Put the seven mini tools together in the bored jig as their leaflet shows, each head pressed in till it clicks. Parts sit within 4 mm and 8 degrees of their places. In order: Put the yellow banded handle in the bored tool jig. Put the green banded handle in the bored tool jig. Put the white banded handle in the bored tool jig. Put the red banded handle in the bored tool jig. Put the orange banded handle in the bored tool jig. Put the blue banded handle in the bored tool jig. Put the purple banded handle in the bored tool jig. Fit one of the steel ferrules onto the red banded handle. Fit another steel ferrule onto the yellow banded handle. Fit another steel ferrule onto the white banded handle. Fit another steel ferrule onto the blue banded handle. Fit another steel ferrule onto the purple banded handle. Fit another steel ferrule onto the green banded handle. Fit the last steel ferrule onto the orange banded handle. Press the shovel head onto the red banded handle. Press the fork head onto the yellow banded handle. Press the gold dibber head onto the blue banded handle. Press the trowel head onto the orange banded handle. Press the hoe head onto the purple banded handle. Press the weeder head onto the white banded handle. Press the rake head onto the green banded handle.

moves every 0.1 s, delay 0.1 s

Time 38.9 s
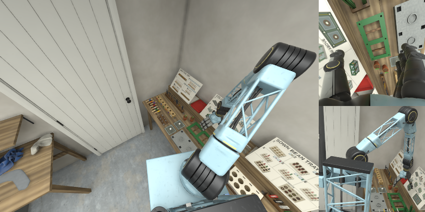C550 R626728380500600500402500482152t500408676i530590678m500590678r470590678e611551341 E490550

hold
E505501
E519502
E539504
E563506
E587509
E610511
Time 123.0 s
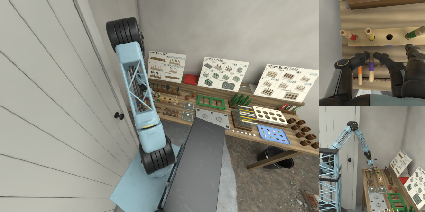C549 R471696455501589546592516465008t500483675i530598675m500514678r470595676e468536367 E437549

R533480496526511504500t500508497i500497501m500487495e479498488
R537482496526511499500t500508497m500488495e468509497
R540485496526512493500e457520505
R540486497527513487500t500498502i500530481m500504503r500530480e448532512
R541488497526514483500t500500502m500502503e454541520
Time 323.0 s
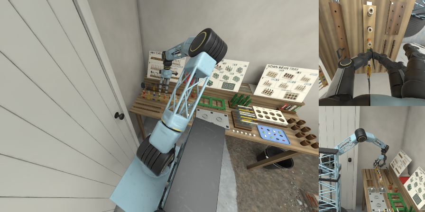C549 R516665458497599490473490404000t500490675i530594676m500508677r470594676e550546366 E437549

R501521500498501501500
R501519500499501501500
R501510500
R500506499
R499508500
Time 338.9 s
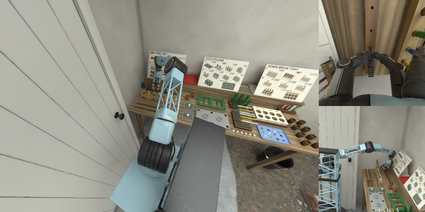C549 R497695503497599490474489404002t500487676i530621661m500512678r470619662e526590404 E437549

Rm500496500
Rt500504498m500493497r500505495
Rt500513493i500500499m500479489r500502498
R500499499t500522488i500497503m500466480r500499501
R500493499t500523487i500494505m500464478r500496503
R500486500t500523487i500494505r500495504
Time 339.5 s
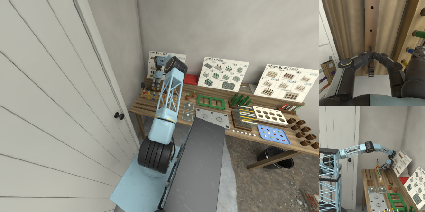C549 R497695503497599490474489404000t500490675i530617663m500509677r470617664e526590403 E437549

R500478500i500493505r500494504
R501473499r500494504
R505462494i500496503r500495503
R511453487i500495503r500494504e512469483
R521449477i500497502r500494504e521460475
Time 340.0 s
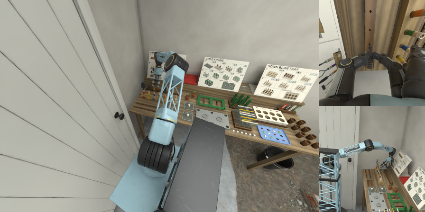C549 R498682502497599490473489404000t500491675i530610669m500509677r470609669e527582400 E437549

R530454467e527455467
R537462460i500498501r500498501e531456462
R541471455
R544480452
R545486451499500500500i500498501r500499500
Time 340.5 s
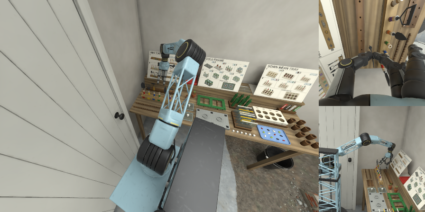C549 R514660484497600491473490404000t500491675i530605672m500509677r470603673e541559382 E437549

R546493450
R545498450i500497501r500498501e526476458
R541504454i500497501r500496502e521481463
R535508461i500497501e506481472
R523509475i500495502m500464478e499487484
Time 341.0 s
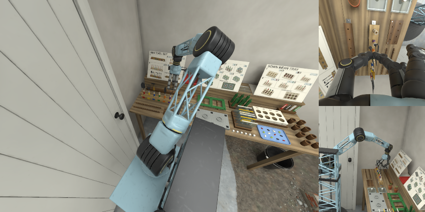C549 R537657458497600491473490404000t500491675i530601674m500509677r470601674e554543359 E437549

R512508488e500495494
R505506495i500496502r500498501e498499500
R502504498e495498501
R500501499e493497501
R501500499e493496501
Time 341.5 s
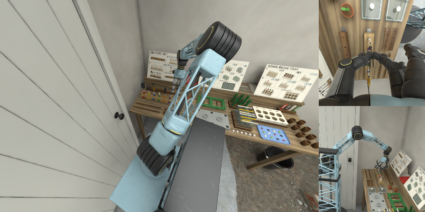C549 R544661451497599490473490404000t500491675i530595676m500509677r470597676e553539355 E437549

Re495497500
hold
hold
R501511499499500501500
R502521498498500502500
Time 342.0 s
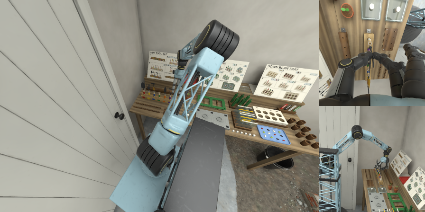C549 R545661450497599490473489404000t500491675i530595676m500509677r470597676e551538356 E437549

R502519499
R500510500
R499506499
R500508500
R501509500
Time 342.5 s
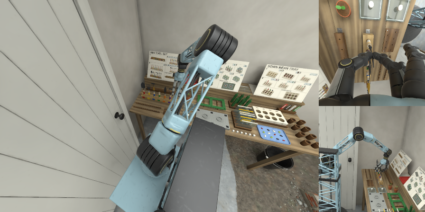C549 R545669450495599488474487404000t500491675i530595676m500509677r470597676e553542359 E437549

R500509500
R499511499
R500514499
R500514499
R500516499
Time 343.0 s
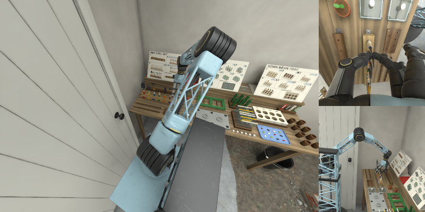C549 R545673450495599488474487404000t500491674i530595676m500509677r470597676e554544360 E437549

R500513500
hold
hold
R501505499
R501500499t500516492m500471485
R500499499t500506498m500489496
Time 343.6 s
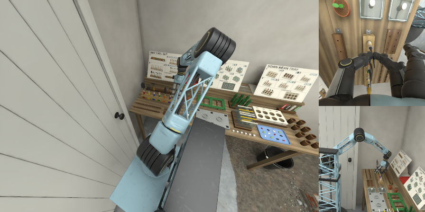C549 R545674450495599488474487404000t500492673i530595676m500510677r470597676e554544361 E437549

Rt500500499m500499500
Rt500500499m500500499
Rt500500499m500500499
Rt500500499m500500499
Rt500498500m500502500
Rt500491501i500510495m500506500r500509495
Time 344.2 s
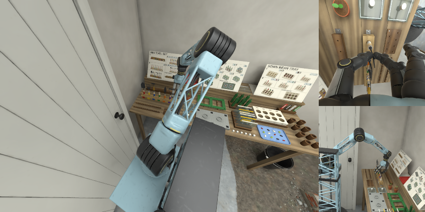C549 R545674450495599488474487404000t500490674i530595676m500513677r470597676e554544361 E437549

Rt500488501i500517491m500508500r500516490
Rt500491502i500522486m500505501r500516490
Rr500516489
Ri500513490r500513491
R500499500r500510492
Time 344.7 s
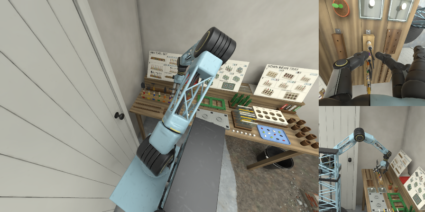C549 R545674450495599488474487404017t500479675i530617663m500520678r470617663e554544361 E437549

R500493500i500505496
R500485500i500502498
R500476500
R499471500t500498500m500501500r500501499
R495471505t500495500m500505500
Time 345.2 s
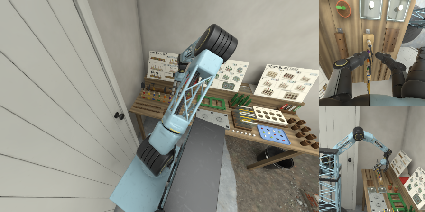C549 R545667450495599488473487404018t500479676i530624657m500520678r470624657e553541358 E437549

R487474513t500495500
R474481526500499500500
R464487536
R456493543501500499500e482517532
R454498545e480521534
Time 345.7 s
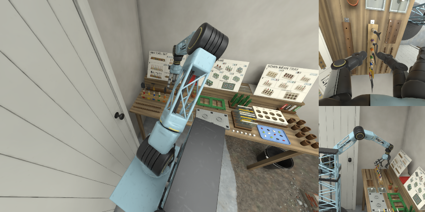C549 R533656462496599488474488404027t500474676i530624657m500525678r470625657e547541363 E437549

R453504545502500499500e477524536
R453508545502500499500
R453512544503500499500
R453516543
R454522541503500499500
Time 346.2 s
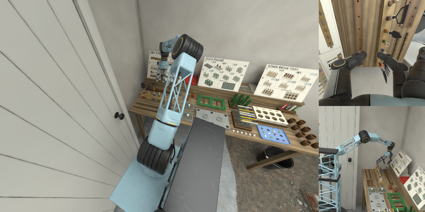C549 R508659487497600491474490404028t500474676i530624657m500525678r470625657e534555383 E437549

R456528539
R459536535503500500500
R464542529503501500500
R473546519
R481544510502500499500
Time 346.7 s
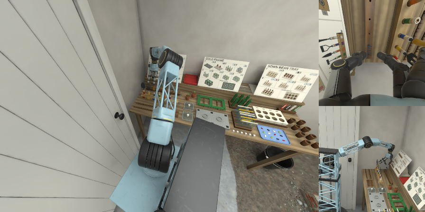C549 R486677505498600493473493404028t500474676i530624657m500525678r470625657e517577400 E437549

R491533503
R497519500
R500508499
R500504499
hold
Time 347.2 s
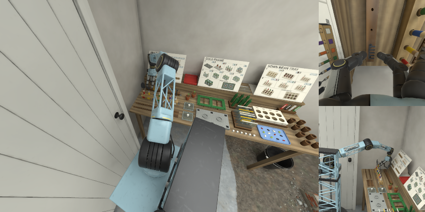C549 R482689507499600494473494404028t500474676i530624657m500525678r470625657e512585405 E437549

R501501499e505500499
hold
R500500500
hold
hold
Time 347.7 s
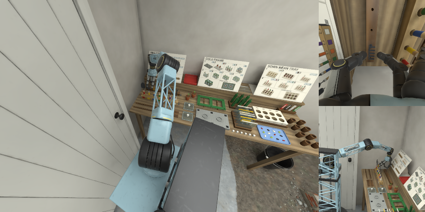C549 R482690507499600495473494404028t500474676i530624657m500525678r470625657e514585405 E437549

R501505500
R500511500
R500515500
R500516500
R500513500501500500500
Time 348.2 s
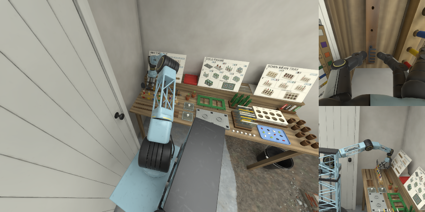C549 R482695507499600494473494404028t500474676i530624657m500525678r470625657e513588405 E437549

R500509500t500502500m500498500
R501505500t500505500m500494500
R501503502
R500502503t500505500m500494500
R500501502t500505500m500494500
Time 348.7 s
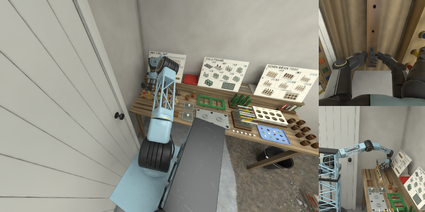C549 R483699507499600495473495404019t500478676i530624657m500520678r470625657e513590406 E437549

R501500502t500505500m500494500
R501499502t500505500m500494500
Rt500505500m500494499
Rt500505500m500494499
Rt500505500m500495500
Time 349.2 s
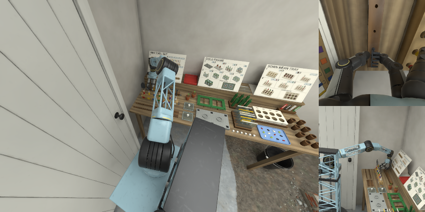C549 R483699508499600495473495404003t500484676i530624657m500511678r470625657e513591407 E437549

Rt500501500m500499500
Rt500503498i500498502m500494497r500498502
Rt500506497i500493506m500489494r500493506
Rt500508496i500493506m500487493r500493506
Ri500492506m500488495r500492506
R500498500t500508497i500492506r500492506
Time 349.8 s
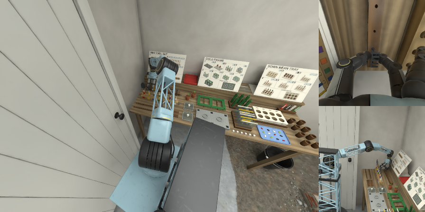C549 R483699508499600495473495404000t500486676i530619662m500509677r470620661e513591407 E437549

R500493500i500492506r500492506
R500486500i500492505m500488495r500492505
R500478500i500492505r500492505
R500472499i500492505r500492505
R502460496i500492505r500492505
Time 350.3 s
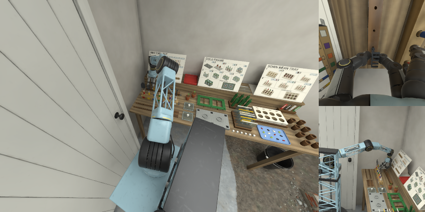C549 R483694508499600495473495404000t500487675i530607670m500509678r470607670e513588406 E437549

R504449491i500493504r500492504
R507442482
R511443472e518453473
R517452461r500497501
R520463454
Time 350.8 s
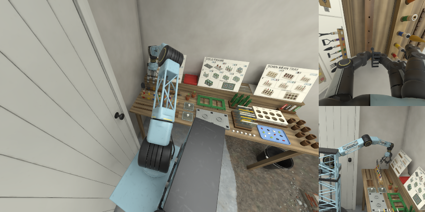C549 R486668501499600496473496404000t500487675i530599675m500509678r470597675e518569396 E437549

R522477447
R524490441
R524505444
R521516452
R513519469
